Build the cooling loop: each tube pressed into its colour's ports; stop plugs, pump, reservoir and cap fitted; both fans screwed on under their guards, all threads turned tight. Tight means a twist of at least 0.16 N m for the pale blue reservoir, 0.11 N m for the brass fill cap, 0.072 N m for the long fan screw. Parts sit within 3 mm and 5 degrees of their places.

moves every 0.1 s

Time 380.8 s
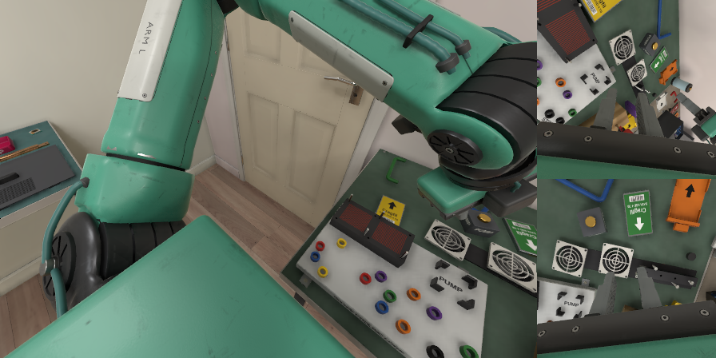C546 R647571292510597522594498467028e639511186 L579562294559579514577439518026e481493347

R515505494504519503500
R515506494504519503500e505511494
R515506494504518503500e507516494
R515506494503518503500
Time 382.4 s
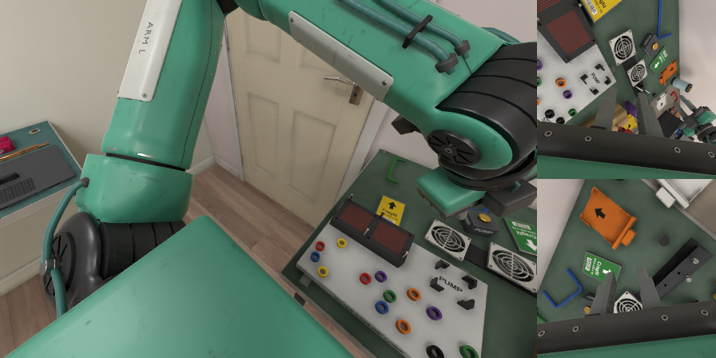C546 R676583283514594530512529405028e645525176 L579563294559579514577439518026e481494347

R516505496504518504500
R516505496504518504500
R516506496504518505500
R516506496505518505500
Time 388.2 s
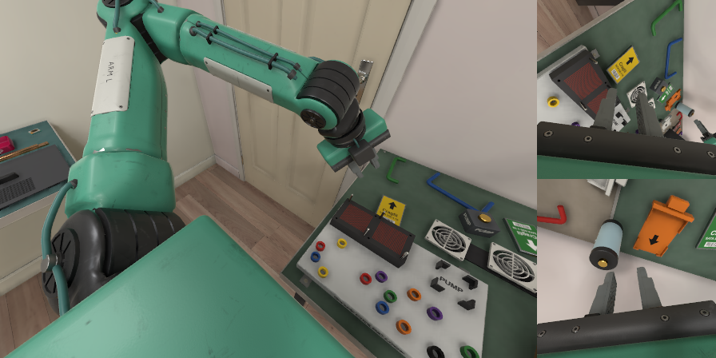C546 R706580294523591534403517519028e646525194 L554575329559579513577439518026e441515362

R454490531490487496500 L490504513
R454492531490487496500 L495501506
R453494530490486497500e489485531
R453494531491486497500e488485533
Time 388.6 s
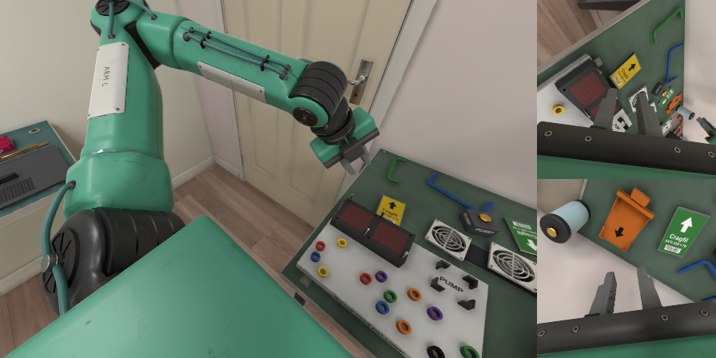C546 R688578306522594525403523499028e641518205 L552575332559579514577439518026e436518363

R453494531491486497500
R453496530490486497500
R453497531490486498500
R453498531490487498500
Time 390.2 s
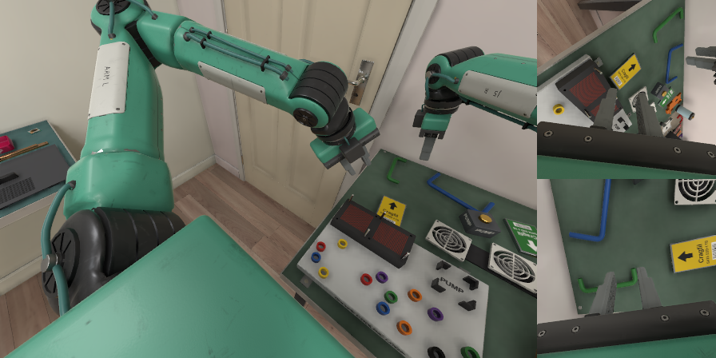C546 R608588359522597488442503419028e600526271 L553575331559579514577439518026e437517362

R480545512496493501500
R490546506498497501500
R496540501
R499529499
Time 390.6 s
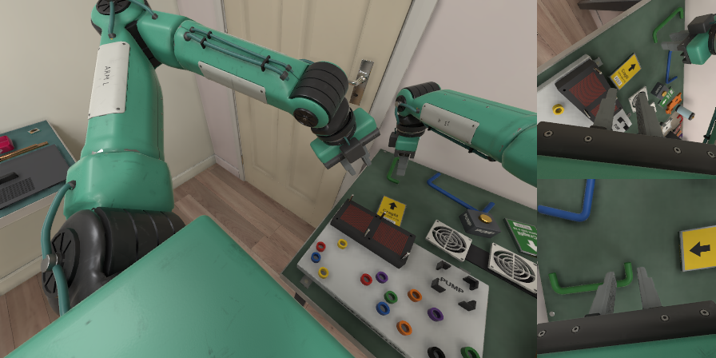C546 R604607362521597486445500417028e594539277 L553576331559579514577439518026e437517362

R500518498
R500508499
R500502498500499500500
hold
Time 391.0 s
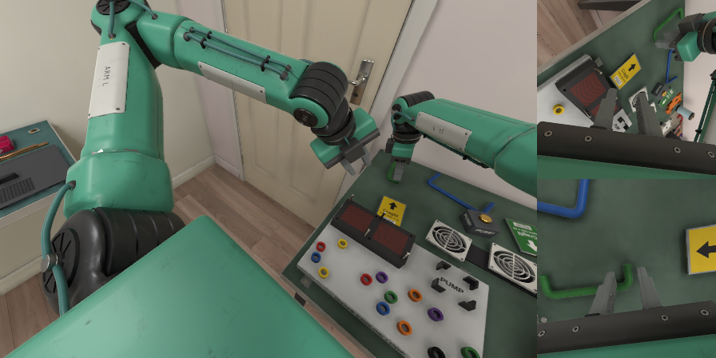C546 R604611362521597486446500416028e595541277 L553575331559579514577439518026e437517362

hold
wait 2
R500499498 L501499498
R501499496 L502499497
hold
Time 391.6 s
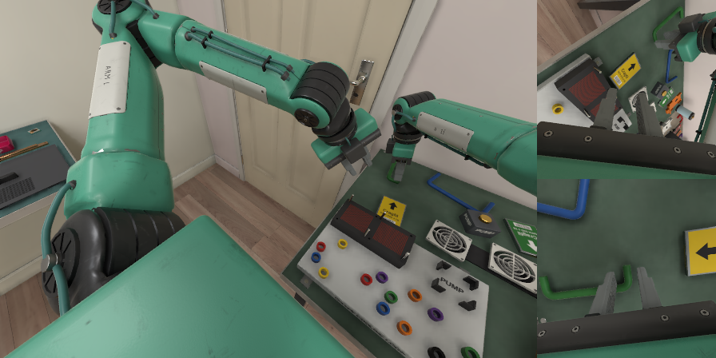C546 R605610361521597486446500416028e595541277 L553576331559579514577439518026e437517362

hold
hold
R499500499
R500503499501502500500
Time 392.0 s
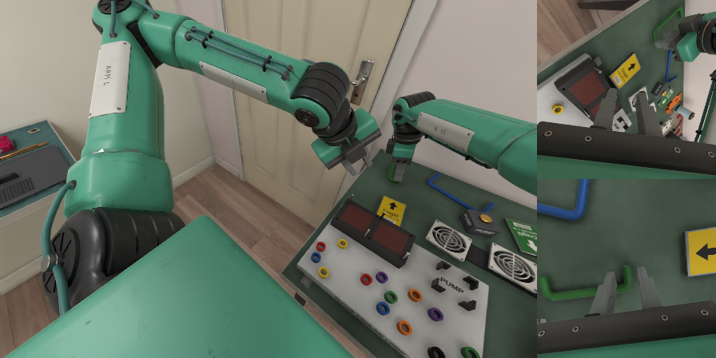C546 R605611362521597486445500416028e596541277 L553575331559579514577439518026e437517362

R500507498501503500500
R500511498500502500500
R499512499500501500500
R499509499
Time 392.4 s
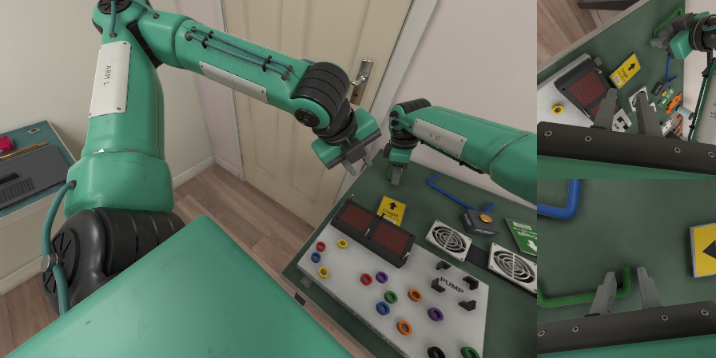C546 R604616362521597486443500418028e595544278 L553576331559579514577439518026e437517362

R500505498
R500502498
hold
R500499499500500500472
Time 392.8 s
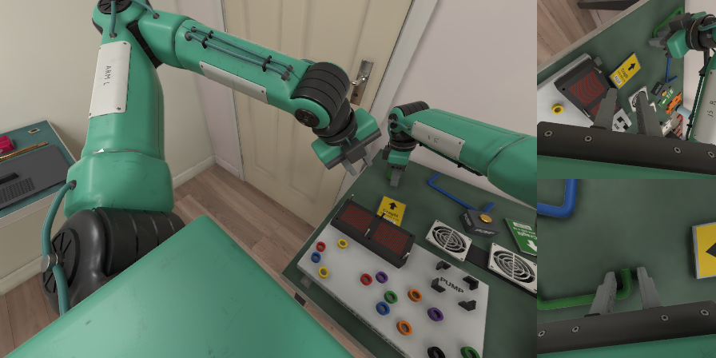C546 R604617362521597486443500418028e595545278 L553575331559579514577439518026e437517362

hold
R500499498
hold
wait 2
R500493498
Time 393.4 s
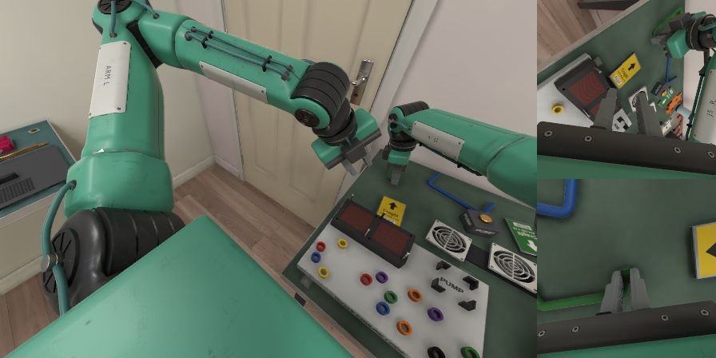C546 R604617362521597485443500418011e595545278 L553575331559579514577439518026e437517362

R500485498
R500473498
R499463497
R499454492500499502500
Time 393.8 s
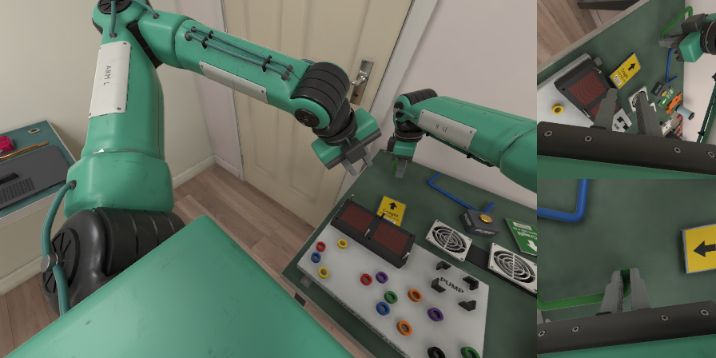C546 R605607361521597486443500418011e595539277 L553576331559579514577439518026e437517362

R498451486499497505500
R497455474499494508500
R495463464499491511500 L501498498
R495472458499489514500 L504497493
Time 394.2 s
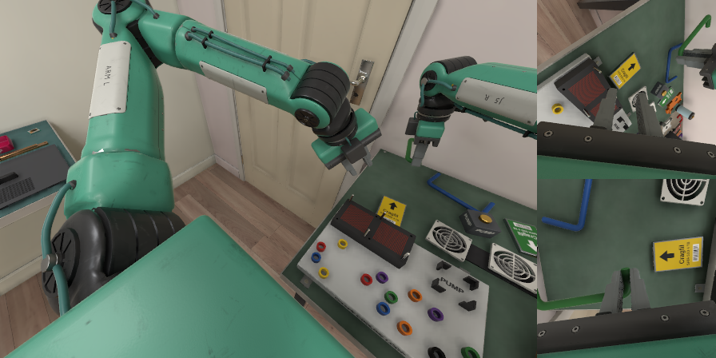C546 R603588352512598486450494413011e606525266 L553575331559579514577439518026e438517362

R495479457499489515500 L509495487
R495484456499489515500 L518492477
R494487456500489515500 L525488467e543476494
R494490456500488515500 L531486460e551472489
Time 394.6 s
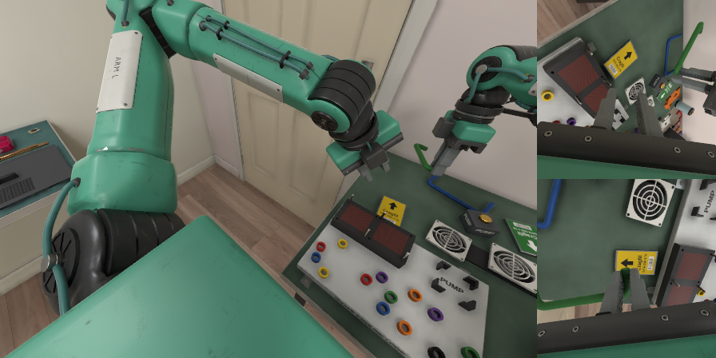C546 R601581334494599486468485407011e622520250 L560572322559580514577439518026e449510361

R494490455501488515500 L533485456e555472485
R494491456502489515500 L534485455e555475482
R494491456502489515500 L533484456e552477479
R494493456502489515500 L530486461e546482478
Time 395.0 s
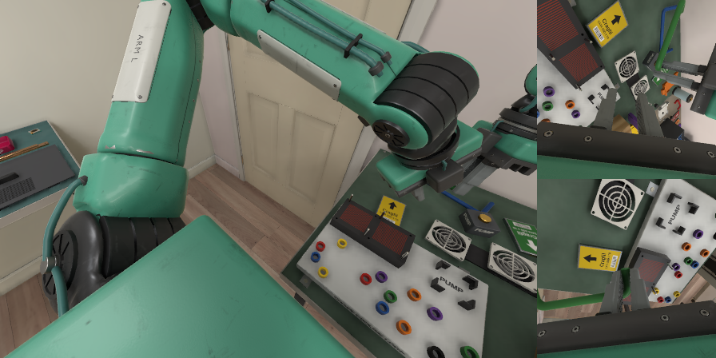C546 R598577316475596486488482402011e634522233 L574566305559580514578440518026e472499353

R494493457503489515500 L526487466e538486480
R494493457504489515500 L518491476e526492486
R493493457504489515500 L510494485e516496492
R493493458505490514500 L504497493e507499497
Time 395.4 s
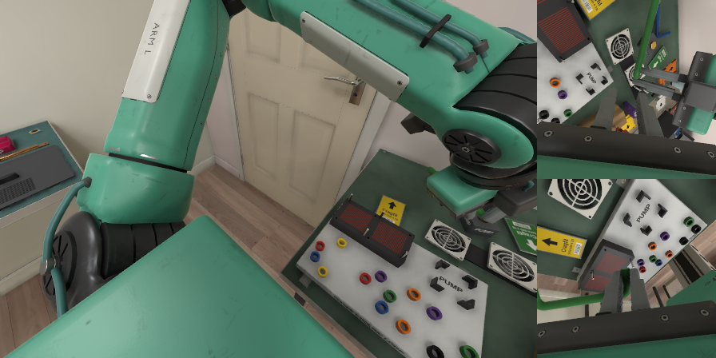C546 R596574298458590486507488401011e643528216 L583563294559580514578440518026e484494347

R493494459505491514500
R495494462505492513500
R495494469504492511500e507512471
R496497478503494508500
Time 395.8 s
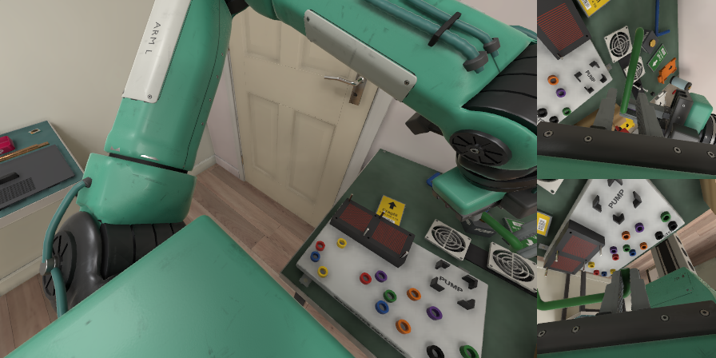C546 R595572284445583487519497402011e647534200 L584562294559580514577439518026e484493346

R497498487501497505500
R498498494
hold
hold
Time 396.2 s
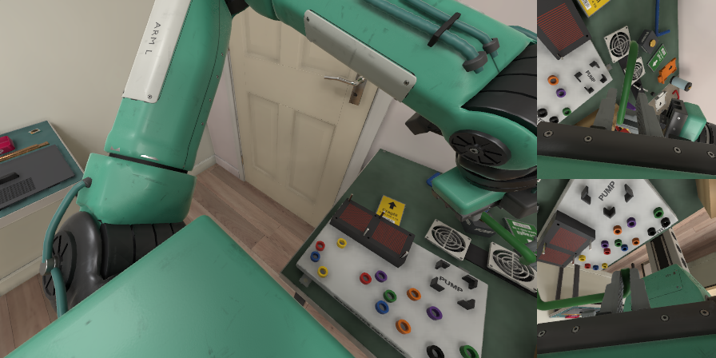C546 R594571279441579486523500403011e648536196 L584562294559580514578439518026e484493346

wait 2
L498499500
R498500501 L497499501
R498500502
hold
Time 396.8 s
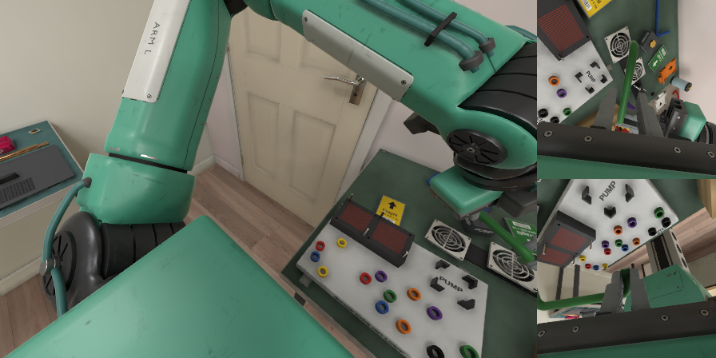C546 R594571279441579486523500403011e648536197 L583562294559580514578439518026e484494346

hold
R499499499501500500500 L499499500
L499500500
L502503501499500500500
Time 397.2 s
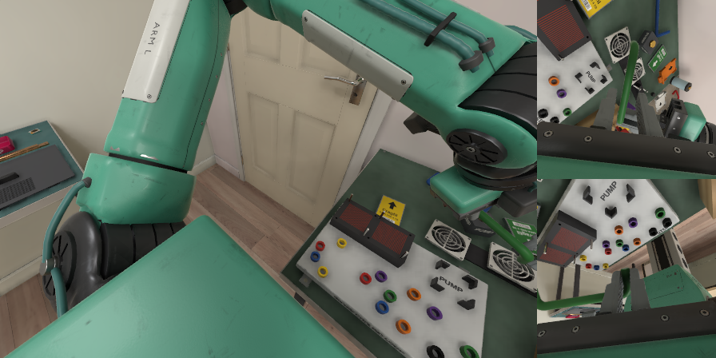C546 R594571279441579486523500403011e648536197 L583562294559580514578439518026e484494346

L506508502
L508511503499500501500
L508512502
L506509501
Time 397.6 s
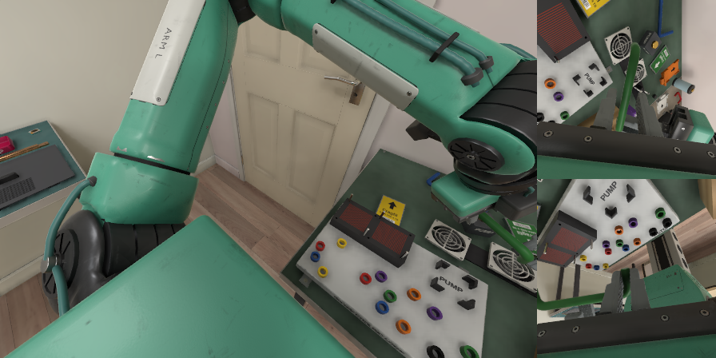C546 R594571279441579486523500403011e648536196 L586567295558580513578441519026e487496347

L504506501
L502503501
L501502500
hold
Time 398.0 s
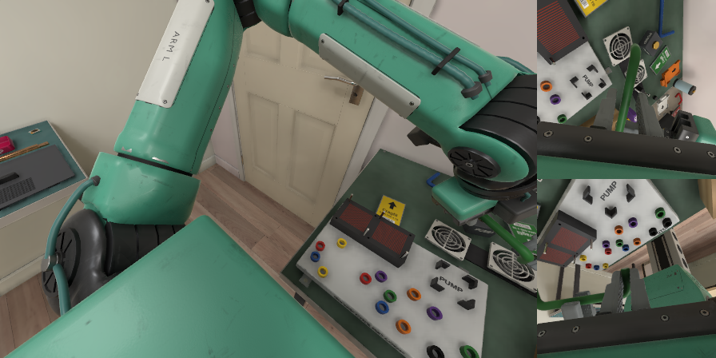C546 R594571279441579486523501403011e648536196 L588569295558580513578440519026e489498348

hold
L498499500500500500474
hold
hold
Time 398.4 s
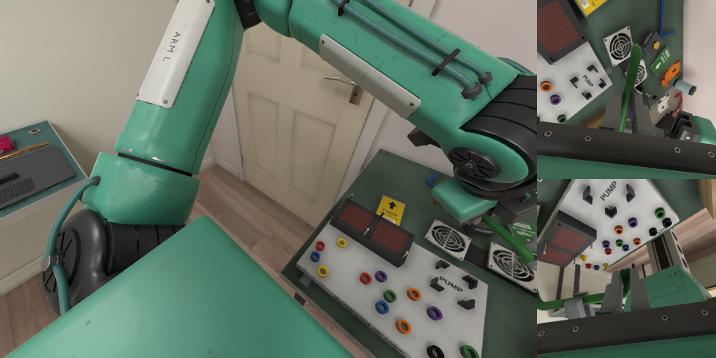C546 R594571279441579486523501403011e648536197 L588569295558580513578441519011e489498348

hold
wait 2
R498499500500500500513
hold
hold
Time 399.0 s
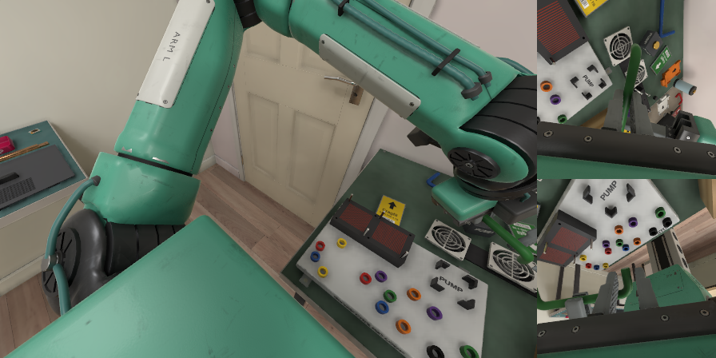C546 R594571279441579486523501403024e648536197 L588569295558580513578441519010e489498348

hold
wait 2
R503494501 L496498497499499501500
R508489501 L492497494498498502500
R516489499501500498500 L489500489496496505500
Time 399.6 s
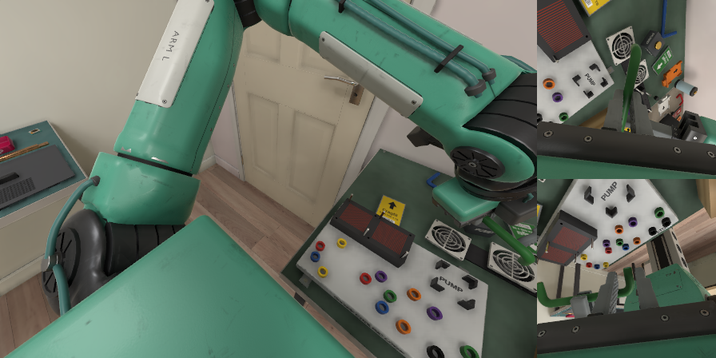C546 R596569279441579486523500403024e648535197 L587569294557581512579442521010e489497347

R524493495501499497504 L488505485493493507500e508497494
R537499490502498496500 L489511482492491510500
R547506485504498494500 L489515481491490511500
R551511482504498493500 L489518480491489512500
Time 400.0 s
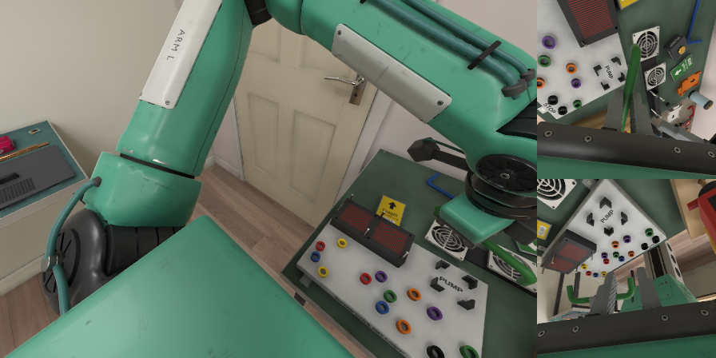C546 R611569276446583488525503403028e649536191 L582573287544589509582456537010e494497344

R551513481504498493500 L489518480492488512500
R551515481504497492500e500506479 L489519480493489512500
R551516481504497492500e499504479 L489520480493489512500
R550517481504497492500 L490522480493488512500
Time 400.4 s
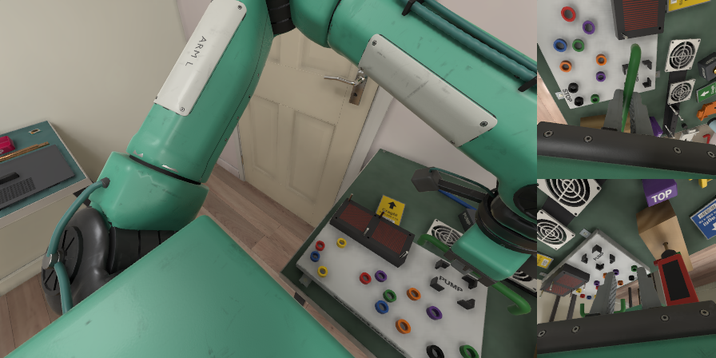C546 R633575268455589492529506405028e649539181 L578581279526596505580476554010e504499341

R549518481504498492500 L490523481494488512500e524509490
R549520481504498492500 L491525481495488512500e525510489
R547521482503497492500 L490527481495488512500e526514490
R541521484503497493500 L491529483496490511500e525517492
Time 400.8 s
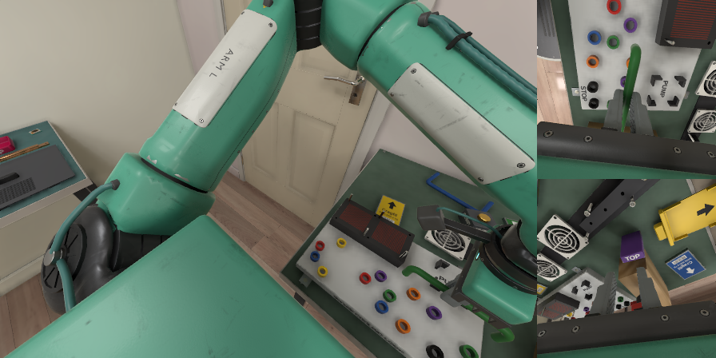C546 R655584260465594495534508406028e648543174 L575592271507600500572495570010e514503337

R534520487503498494500 L493528487497492509500e522517493
R522516491502499496500 L495522492498495505500
R511511495 L497513496499497502500
R503505499500500498500 L498506499
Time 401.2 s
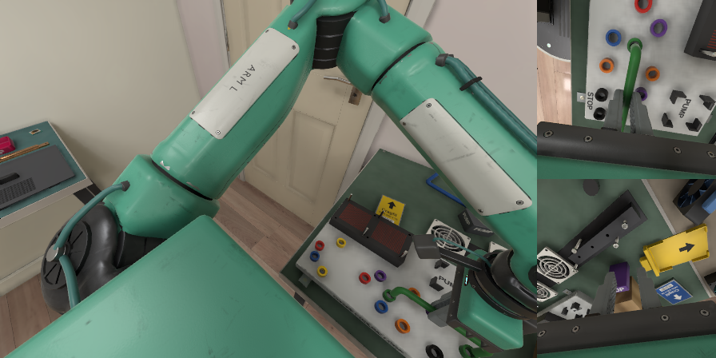C546 R666592256470595498536509407028e648546171 L573602266498600497566504575010e520508335

hold
hold
hold
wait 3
R498498501
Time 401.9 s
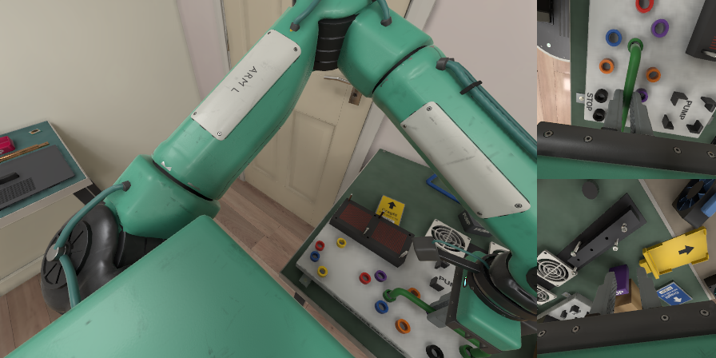C546 R666592256471596497536508407028e648546171 L573603266498600497565504576010e521509335

hold
R499498500
hold
hold
L498500500
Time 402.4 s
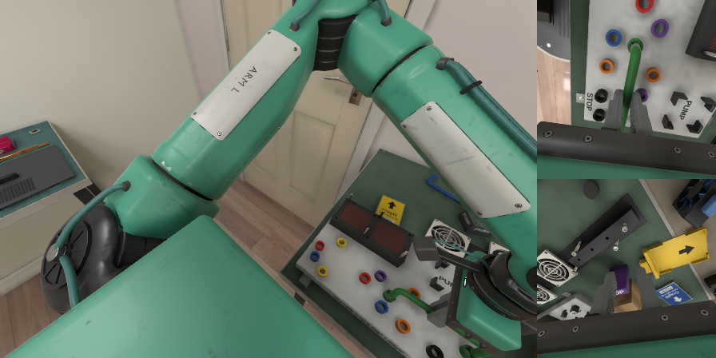C546 R666592256471596497536508407028e648546171 L573603266498600497565503576010e521509335

L498502501
L498503501501500499500
L498503500
L499504499
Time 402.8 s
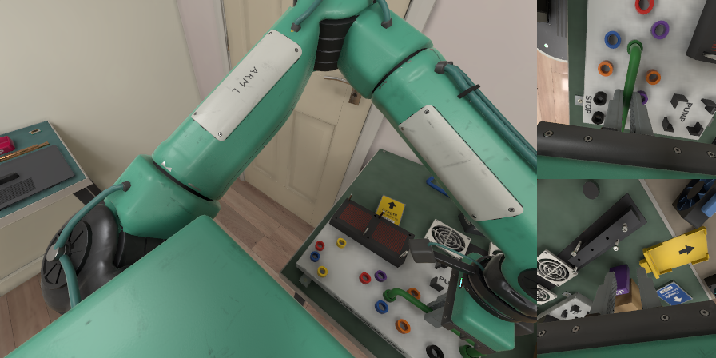C546 R666592256471596497536508407028e648546171 L573604267499600498565502576010e521509334

L499505500
L499505500
L499505500
L499505500
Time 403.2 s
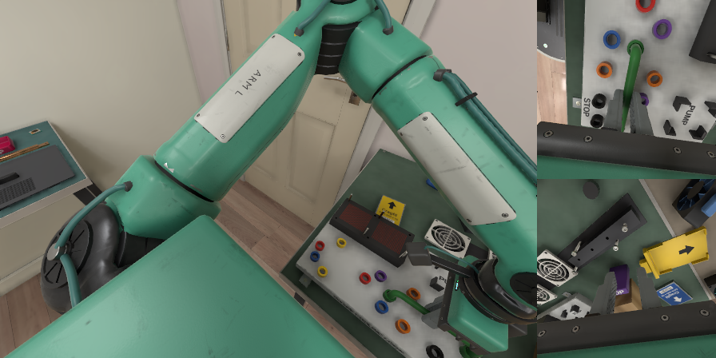C546 R666592256471596497536508407028e648546171 L573606267499600498565502576010e522510334

L499499500
hold
hold
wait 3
L498500500
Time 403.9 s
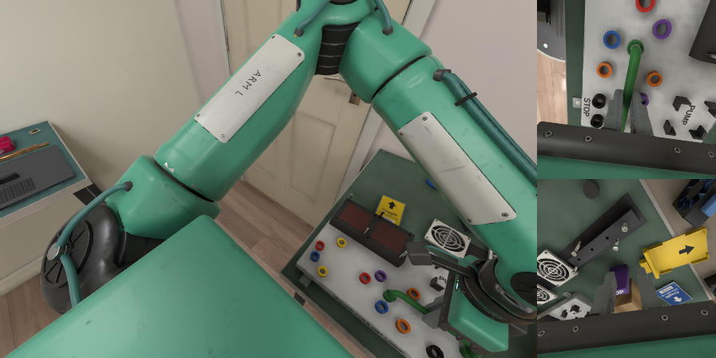C546 R666592256471596497536508407028e648546171 L573606267499600498566502576010e522510334

L498504500
L498508500
L499511500
L499512500
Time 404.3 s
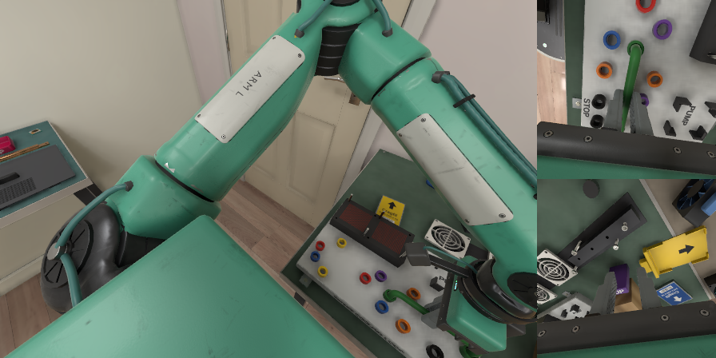C546 R666592257471596498536508407028e648546171 L573607267499600498565502576010e523511335

hold
hold
L499508500
L499503500
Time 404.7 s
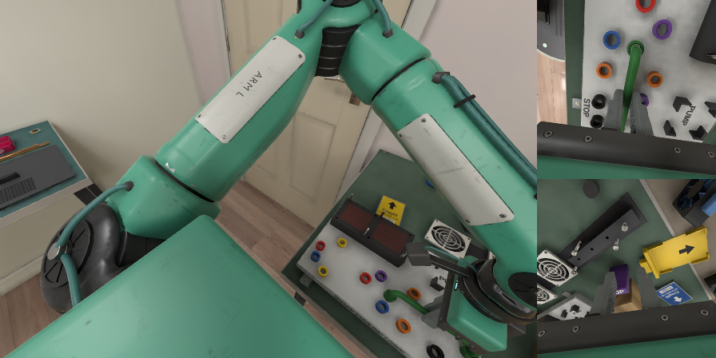C546 R666592257471596497536508407028e649546171 L573607267499600498566502576010e523511335

L499501500
L499499500500500501510
L499499500500500501509
L499499500500500500500
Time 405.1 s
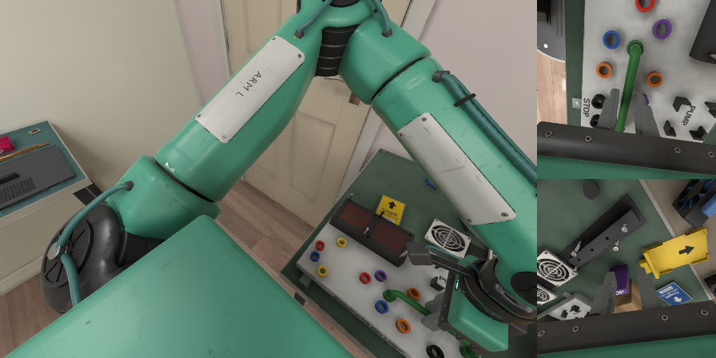C546 R666592256471596497536508407028e648546171 L573606267498600498565503576019e522511335

L498499500
hold
hold
hold
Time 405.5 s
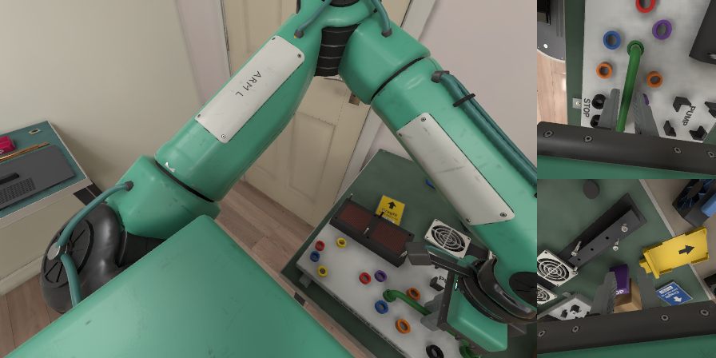C546 R666592256471596497536508407028e648546171 L573606267499600498566503575019e522511335

R499495500 L499494500
R499488500 L498487500
R498478500 L497477503499503499500e489491505
R498470500 L495468508499506498507e481489510
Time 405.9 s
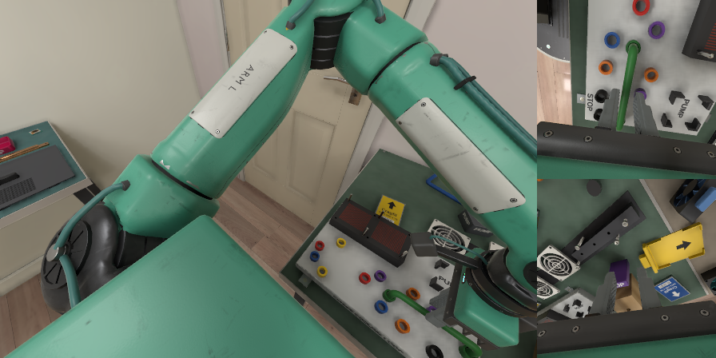C546 R666586256471596498536509407028e648544171 L572600268500600497568503574023e519509336

R498468500 L492460514498510497500e473490517
R498470500 L490456518497513496500e467494522
R498478500 L490456521497515496500e465496524
R499486500 L489456521498515495500
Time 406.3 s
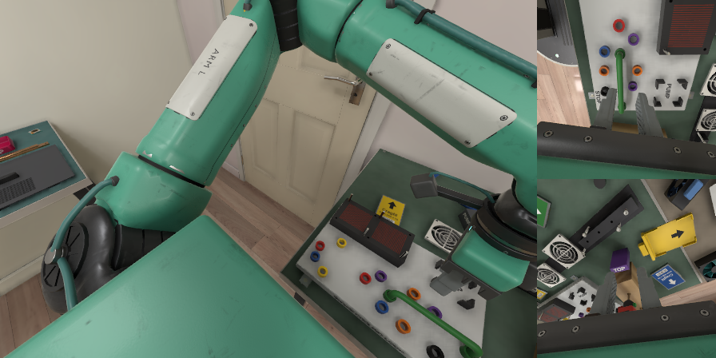C546 R666575256471596498536508407028e648540172 L569581276505600493581501559026e506505344

R499496500 L489456522498516495500
R499502499 L488457522498516495500
R499503500 L489458523498516494500e467503517
L489459521498516494500e469502514
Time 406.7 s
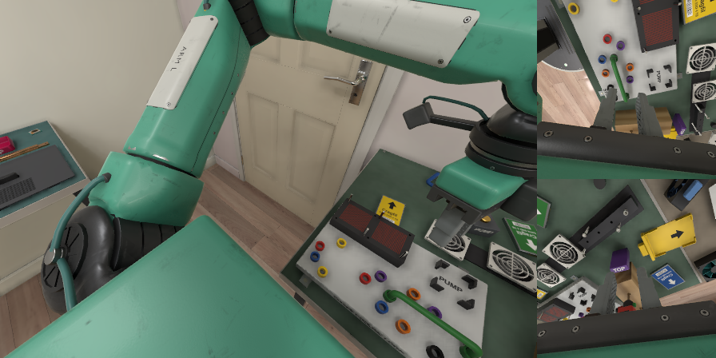C546 R666576256471596497536508407028e648540172 L565563285511599488592494539026e490505353

R498499500 L490464519499514495500
L492471516499511496500
L494481511500508497500
L496488506500505498500
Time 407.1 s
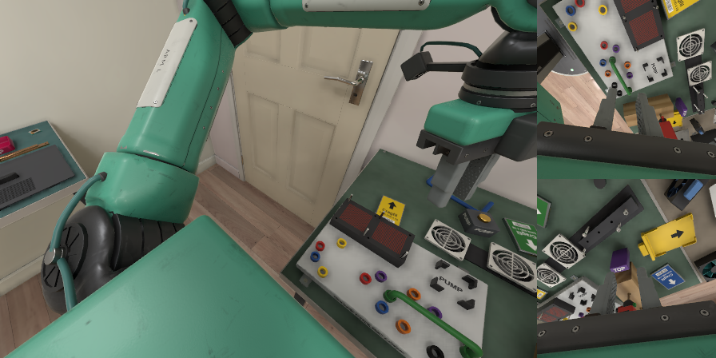C546 R666576256471596497536508407028e648540172 L562552291515598485596489524026e481507357

L497494502
hold
hold
hold
B500495500
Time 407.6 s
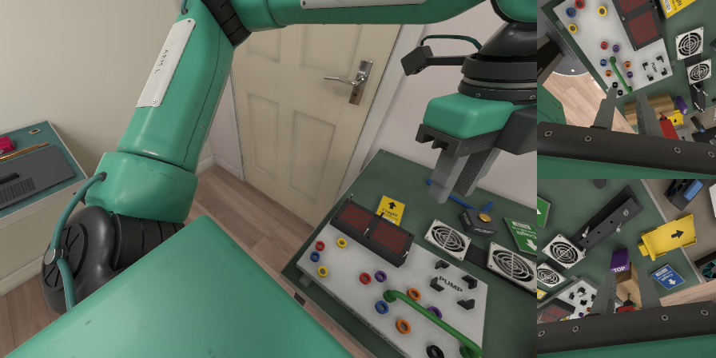C546 R666576256471596497536508407028e648540172 L562551292515598484597489523026e481507357

B500487500
B501478500
B501469500
B501460500
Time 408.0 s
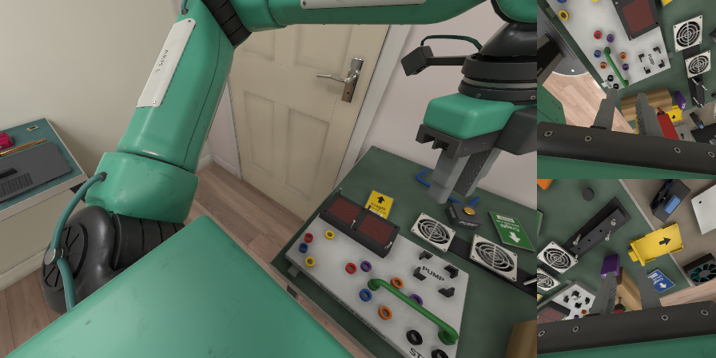C546 R666575256471596497536508407028e648540172 L562551291515598484597489523026e481507357

B502453501
B502447501
B502441500
B502436500
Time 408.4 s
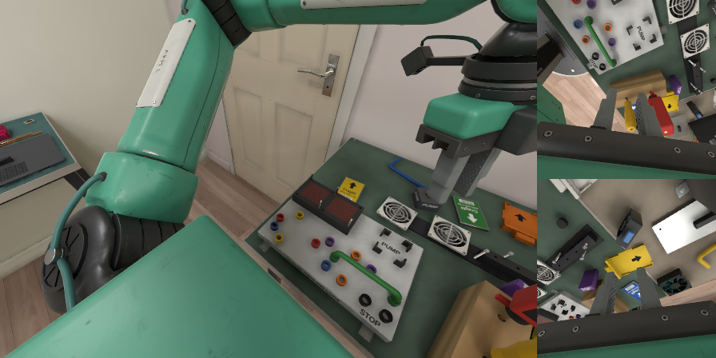C546 R666575256471596497536508407028e645540174 L562551291515598484597489524026e478507359

B502432500
B502430500
B502429500
B503430501
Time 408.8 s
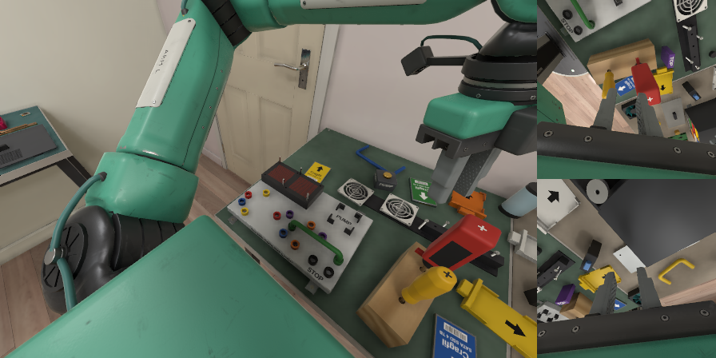C546 R666576256471596498536508407028e645540175 L562551292515598485597489523026e478507360

B503432501
B502434500
B502438500
B502443500
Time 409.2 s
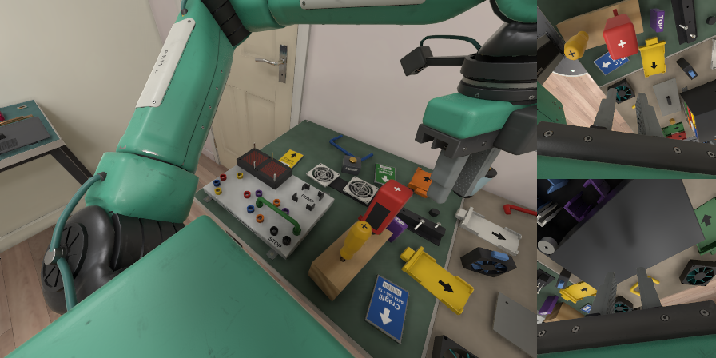C546 R666576256471596498536509407028e645540175 L562551292515598485597489523026e478507360

B502450500
B501456500
B501464501
B501473501
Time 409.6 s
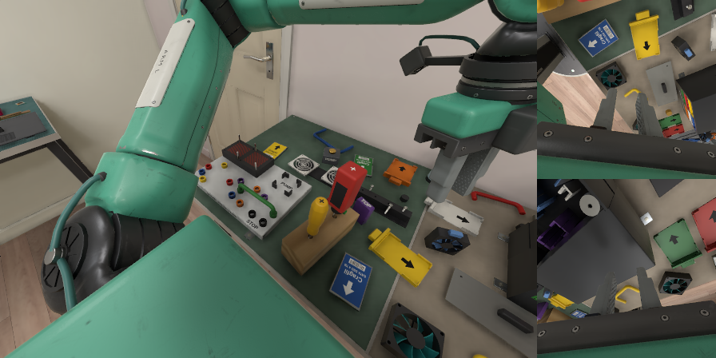C546 R666576257471596498536509407028e646540174 L561551292515598485597489524026e479507359

B501482500
B500491499
hold
hold
